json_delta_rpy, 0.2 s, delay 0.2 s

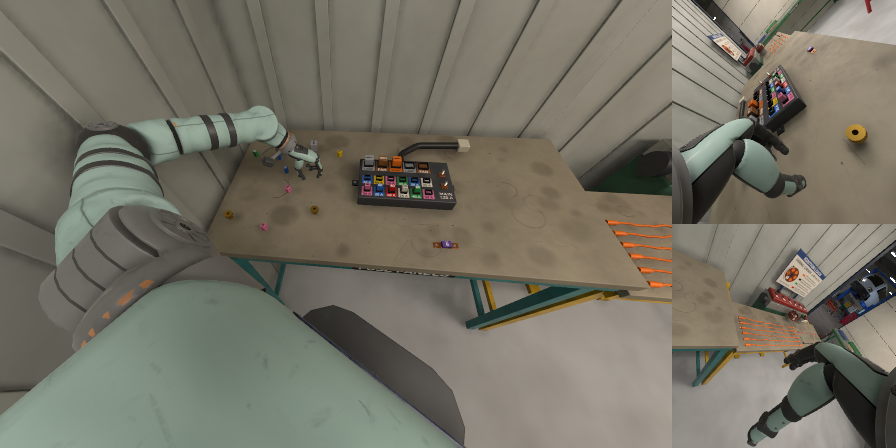R 356 -472 377, 0 0 -100, 91 -42 0, 81, tips 13 -10 103, 18 89 104, 3 90 105. L 438 410 76, 0 -1 -100, -68 73 -1, 21, tips 13 -16 104, 13 -63 106, 5 -36 62. Base. Camera 71 42 576, 44 33 -83, 57 -82 -2

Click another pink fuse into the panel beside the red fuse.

{"right": {"position": {"x": -0.1, "y": 0.3, "z": 0.1}}, "left": {"position": {"x": -10.2, "y": 19.2, "z": -5.8}, "rotation": {"roll": 0.2, "pitch": 0.2, "yaw": -8.0}}}
